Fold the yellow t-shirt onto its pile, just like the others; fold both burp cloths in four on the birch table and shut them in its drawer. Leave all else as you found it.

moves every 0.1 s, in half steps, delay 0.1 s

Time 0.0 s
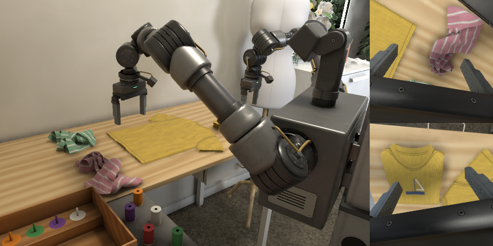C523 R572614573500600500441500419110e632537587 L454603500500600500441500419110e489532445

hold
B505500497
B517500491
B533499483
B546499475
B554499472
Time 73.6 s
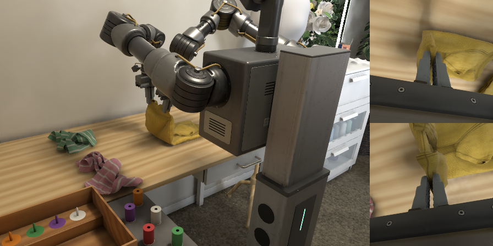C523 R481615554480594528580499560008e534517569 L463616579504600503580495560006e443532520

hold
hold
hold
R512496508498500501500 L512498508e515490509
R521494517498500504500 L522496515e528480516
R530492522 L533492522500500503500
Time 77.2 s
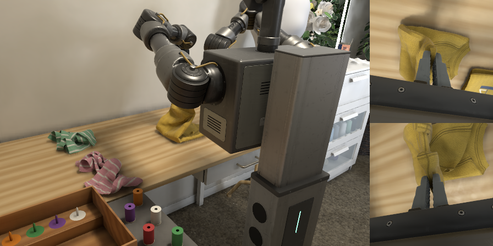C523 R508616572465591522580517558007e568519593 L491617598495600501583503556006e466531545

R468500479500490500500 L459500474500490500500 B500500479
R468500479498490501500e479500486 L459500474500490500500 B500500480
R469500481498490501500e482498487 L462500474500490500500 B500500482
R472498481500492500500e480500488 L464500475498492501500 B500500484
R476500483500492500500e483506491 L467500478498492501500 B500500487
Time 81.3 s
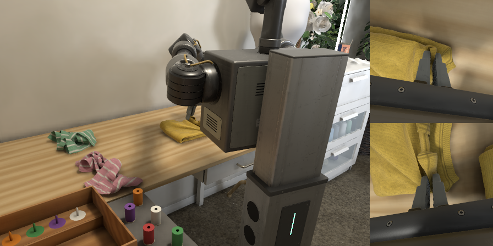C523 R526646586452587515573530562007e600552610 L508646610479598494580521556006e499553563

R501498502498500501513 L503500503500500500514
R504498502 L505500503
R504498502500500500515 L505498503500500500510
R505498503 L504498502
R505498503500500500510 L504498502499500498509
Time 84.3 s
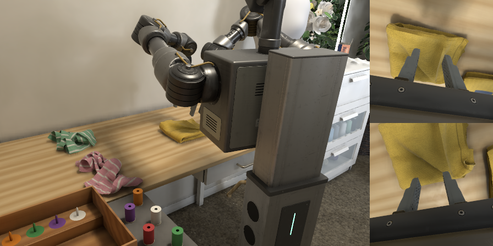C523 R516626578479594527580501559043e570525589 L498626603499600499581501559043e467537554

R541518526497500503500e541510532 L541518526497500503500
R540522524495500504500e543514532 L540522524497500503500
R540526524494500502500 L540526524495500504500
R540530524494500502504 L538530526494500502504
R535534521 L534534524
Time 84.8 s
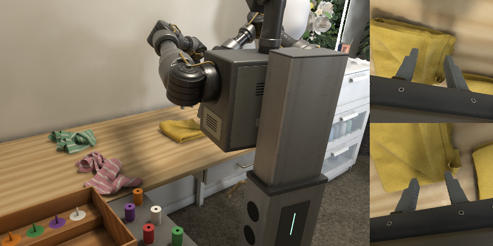C523 R526632584477595523580505559049e580529597 L507632609497600496581505559049e482542560

R531536519497500503500 L529536520497498503500
R521534514497500503500 L521534514497498503500
R517532512497500503503 L519532511497500503503
R515528509497500503500 L515528509
R509524505 L509524505498500501500
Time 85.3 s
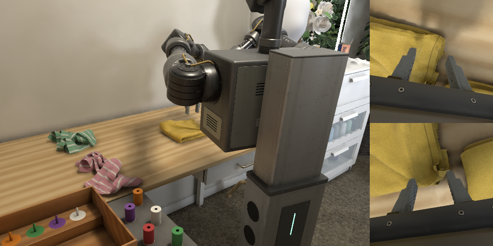C523 R531640588475595521580508559052e587537603 L513640613496600493580508559052e494550563

R504514502 L505514503
hold
hold
R502500499
hold
hold
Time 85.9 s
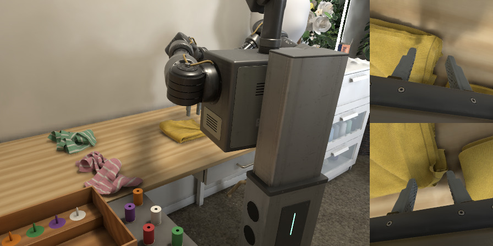C523 R532642588475595520580509559052e588539604 L513642613495600492580508559052e496552563

R500502500 L499502498
R499506498 L499506498
R497512500 L497514497
R497520500 L497520497
R498524501 L497526497
R500528500 L497530497
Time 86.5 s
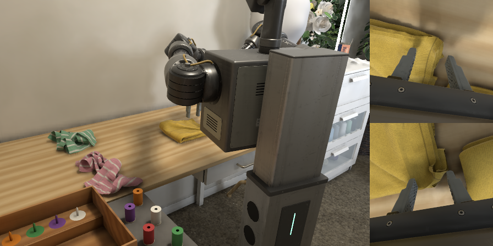C523 R532645588475595520580509559052e587542604 L513644613496600492580508559052e495554563

R499530498 L497532497
R497530500 L497530497500500503500
R497526500e493518501 L497526497
R498522501e496514501 L499524496
R500516500e498508501 L500518497
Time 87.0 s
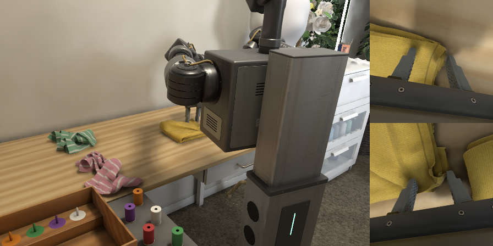C523 R531651588475595520580509559052e585547605 L512652612494600492580509559052e495559563

R500512500 L499512498
hold
R500508500499500498500
hold
hold
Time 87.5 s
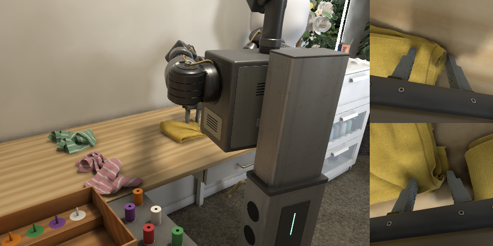C523 R531652588474595520580509559052e586548605 L512653612494600492580510559052e496560563

hold
R498508501500500497493 L499506498499500498493
R497508500500500497490 L497506497499500498490
R496508498 L496506495500500497490
R499508498502500499490 L497506497500502497490
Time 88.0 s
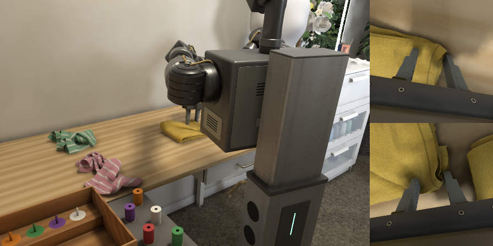C523 R530652587474595520580509559042e585548605 L512653611494599492580510559042e495559563

R499508498502500499490 L497506500
R500510500500500497494 L497506500499500498492
R499510498 L497506500
R497510500500500497493 L497508497502500499494
L496508498
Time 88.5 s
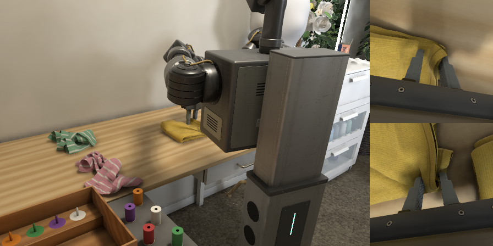C523 R529652586474595520580510559023e584548604 L511653610494599492580510559023e493559563

R500510500500500497493 L496508498500500497493
R499510498 L496508498499500498500
R499510498500500497493 L499508498499500498493
R499510498 L496508498
R497512500500500497495 L496510498499500498495
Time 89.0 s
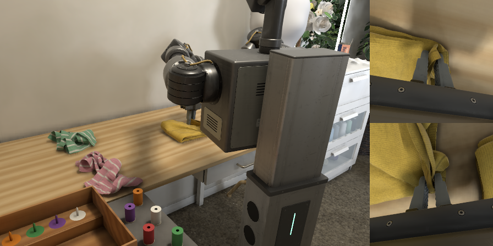C523 R528652586474594520580509559013e583548604 L510653610494600492580509559012e491558563

R497512500 L496510498
R496512498499500498495 L495510497
R496512498499500498495 L495510497
R495512497 L495510497
hold
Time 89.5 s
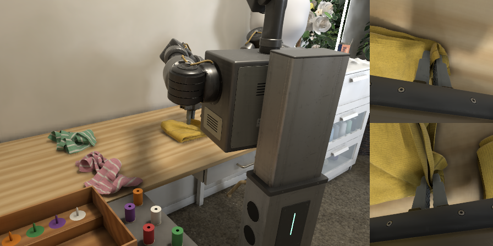C523 R528652586475595520580509559007e582548603 L509652609495600492580509559008e490558563

hold
hold
R497506497 L496504498
R496498498 L496498498
R496490498 L495488497
R496480498 L496480498500500500500
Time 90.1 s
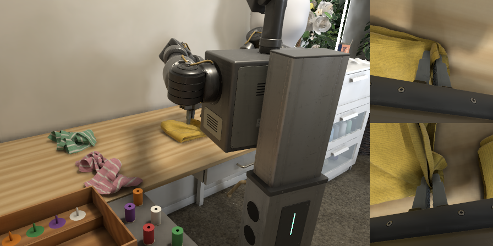C523 R528651585475595520580509559007e581547603 L509652609495600492580509559007e489557563

R497472497 L497472497
R497468497 L499468498
R499468498 L499468498
R497470500 L497472497
R499476498 L499476498
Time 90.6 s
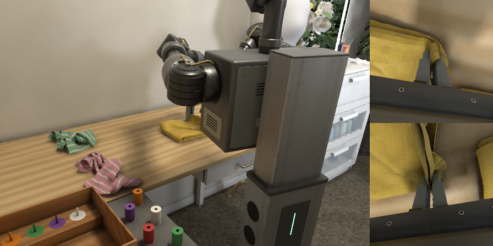C523 R527645585475595520580509559006e582541602 L508645609495600492580509559007e487552562

R499482498 L499480498
hold
R500496500
L500500500
hold
hold
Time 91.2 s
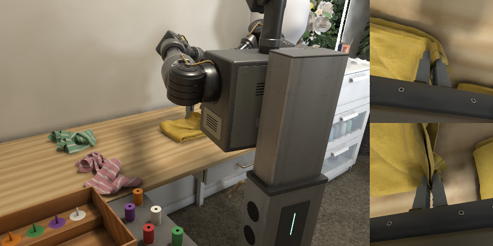C523 R527642585475595520580509559006e583539602 L508642608495600492580509559007e487550562

hold
hold
hold
hold
hold
L500500500
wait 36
R496492498 L497492497
R493486495 L493484495
R489478493 L489476493
R488474489502498499500 L488474492500500497500
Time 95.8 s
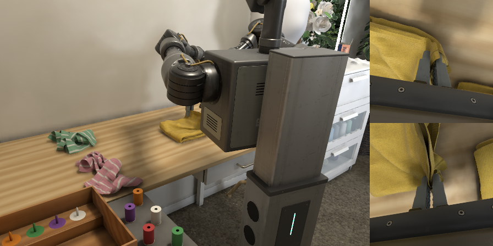C523 R526640584475595520580509559006e582537601 L507640608495600492580509559007e485548561

R487470490e482470481 L488470492
R486466488500500497500 L487466490
R486464488 L486462488
R484458490502500499500 L487458490500500497500
R484456490502500499500 L487456490e478458485
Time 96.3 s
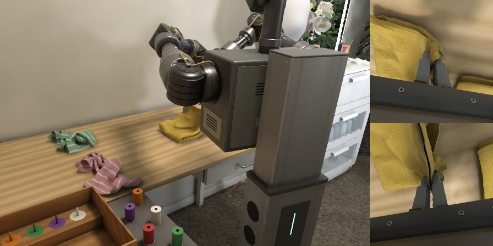C523 R522632582476595520580507559006e579530597 L504632605496600492580507559007e479542559

R486454488503500497500 L487454490500500497500e482446481
R486452488 L486452488500500497500
R487450490 L488448489500500497500
R488448492500500497500 L490448490500500497500
R489448493 L489448493500500497500
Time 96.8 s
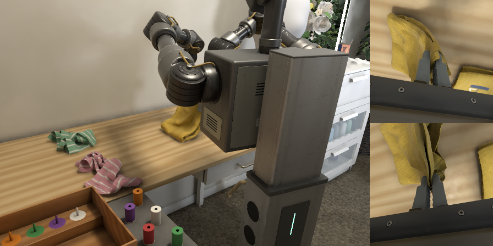C523 R519620579478595522580505559006e578521592 L501620603499600493581505559007e474531555

R491448492502500496500 L491448495500500497500
R492448493 L491446495500500497500
R492448493503500497500 L495448494500500497500e495460481
R493450495 L496450495500500497500e501454479
R495452497502500499500 L497450497
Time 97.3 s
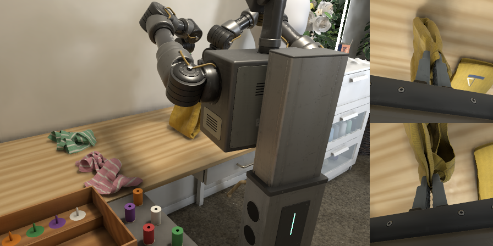C523 R517608578480595523580503559006e578512587 L499608602501600494581503559007e473522551

R499454498e511466478 L497452497500500497500
R500456500500500497500 L499456498
R500460500 L499460498
R499464498502500499500 L500464500
R500468500502500499500 L500468500502500499500
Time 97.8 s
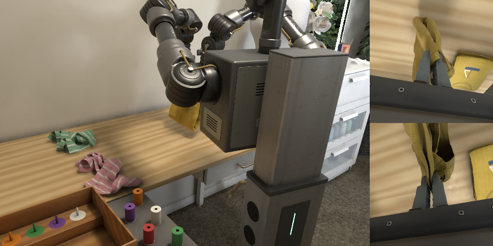C523 R517598577481595524581501559006e581505583 L499597601503600494581501559007e474516548

R500472500 L500472500
R500476500 L500476500500500497500
R500486500
hold
L500500500
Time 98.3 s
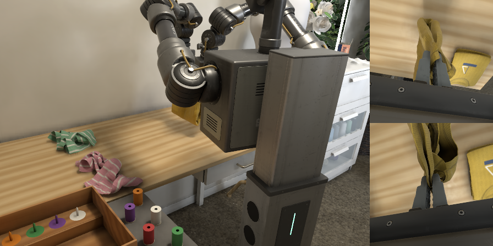C523 R517593577481595524581501559006e583503582 L499593601504600494581500559007e474514546

hold
hold
hold
hold
hold
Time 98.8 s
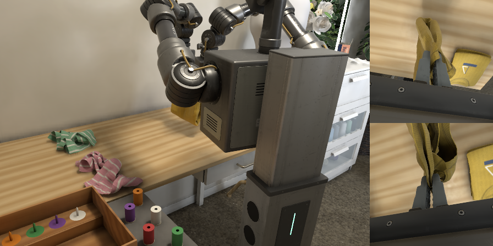C523 R517593577481595524581501559006e583503582 L499593601504600494581500559007e474514546

hold
hold
hold
hold
hold
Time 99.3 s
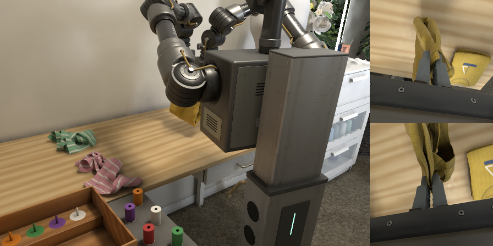C523 R517593577481595524581501559006e583503582 L499593601504600494581500559007e474514546

hold
hold
hold
B497500495
B489500481
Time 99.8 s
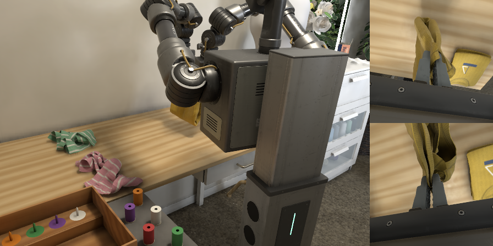C523 R517593577482595524581501559006e583503581 L499593602504600494581500559007e475514546

L504498499 B479501462
R506496495 B471501446
R511494494503500500500 B468502441
B470502446
B478501461
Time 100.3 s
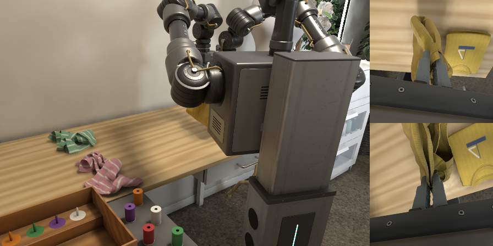C523 R541593571486595528590500544006e605502563 L528592598503600494590500544007e493514548

B488500482
R491504505
L494504505
R497502503
R502498499
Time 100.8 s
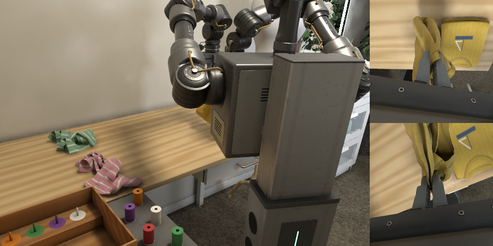C523 R543593570487595528591500541006e608503559 L531593597503600493591500541007e496514548

L502496496
hold
hold
hold
hold
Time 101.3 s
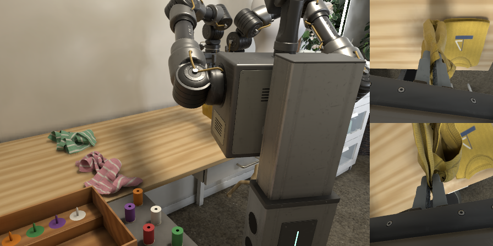C523 R543593569487595528591500541006e608502559 L531593597503600493591500541007e496514548

hold
hold
hold
hold
hold
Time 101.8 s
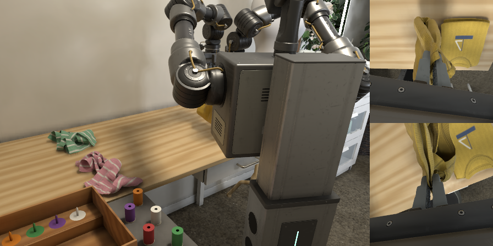C523 R544593569487595528591500541006e608502559 L531593597503600493591500541007e496514548

hold
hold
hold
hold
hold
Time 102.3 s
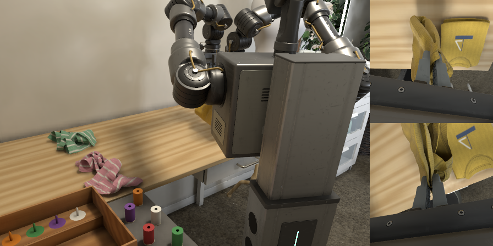C523 R544593569487595528591500541006e608502559 L531593597503600493591500541007e496514548

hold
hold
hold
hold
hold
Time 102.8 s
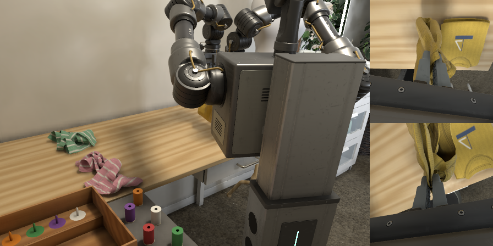C523 R544593569487595528591500541006e608502559 L531593597503600493591500541007e496514548

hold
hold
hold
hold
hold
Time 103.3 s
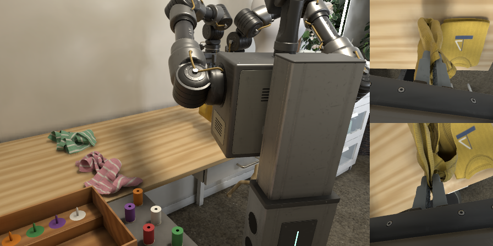C523 R544593569487595528591500541006e608502559 L531593597503600493591500541007e496514548

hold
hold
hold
R504498505499494498500 L498498501500494500500
R509496508499488498500 L498498504500488500500e500496497
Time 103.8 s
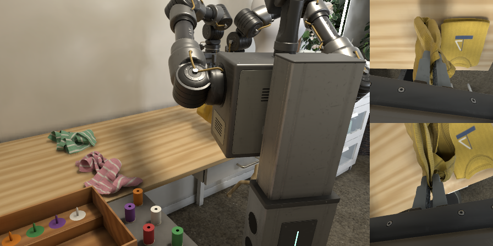C523 R544593569487595528591500542006e609503559 L531593597503600494591500542007e496514548

R513496513499484496500 L497498505500484500500
R514496514499484496500 L498496507503482500500
R515496516499482496500 L497494505503480500500e497496497
R515496519497480497500 L497494505502478499500
R516496520496478495500 L497496505500478500500
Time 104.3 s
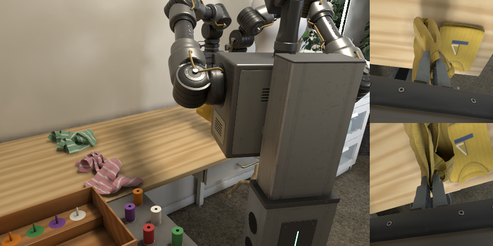C523 R547592573486596525584498555006e614503561 L530592598504600495583500555007e495513547

R519496523498476494500 L499496508502476499500
R520496525498474494500 L499496508502474499500
R520496525499472496500 L496494508502472499500e496496498
R520496528497472497500 L498496507500472500500e502492496
R521496529497470497500 L501496507500470500500
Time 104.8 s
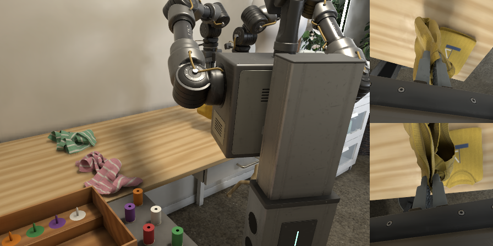C523 R551591579486597520570496572006e620504563 L530591600505600497570499572007e494513547

R522496534496470495500 L502496506502470499500
R522496534498468494500 L499496508502468499500
R519496533499468496500 L499498506502468499500
R519498533497466497500 L501498507502466499500
R522498537497466497500 L504498505502466499500e496500498
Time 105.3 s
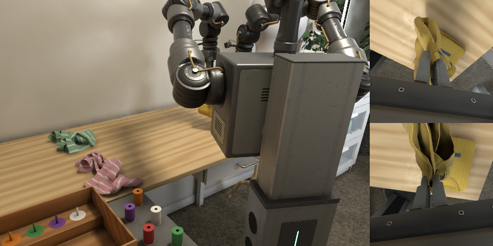C523 R556590587485598513548496587006e626505565 L530590602507600499548497588007e493514548

R521500539497466497500 L507500505500466497500e499494496
R518500539499466498500 L507500505500466497500
R517500537499466498500 L505500503500466497500
R517500537499464498500 L505500503500464497500
R517502540497464500500 L508502504500464497500
